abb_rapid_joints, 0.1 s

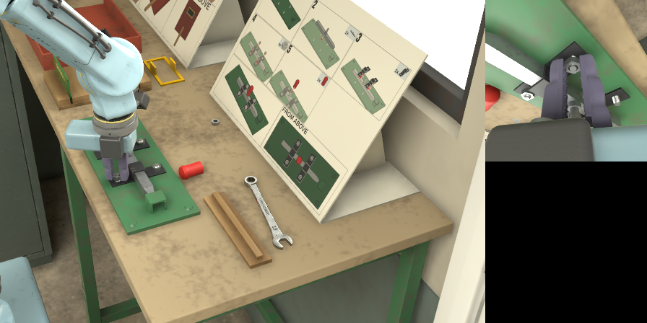R joints -66 11 -38 132 -1 46 128, 350 176 947, 1 0 -100, -86 51 0, 12. Torso joints 460. Camera 111 -741 1667, 36 72 -60, 90 -43 2
MoveAbsJ [-65.6,11.4,-38.3,131.6,-1.1,46.1,127.7], vmax, fine, tool0;
g_MoveTo 12.0;
Set_torso [459.9];

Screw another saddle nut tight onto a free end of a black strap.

MoveAbsJ [-65.8,11.5,-38.6,131.5,-1.0,46.1,129.1], vmax, fine, tool0;
g_MoveTo 0.1;
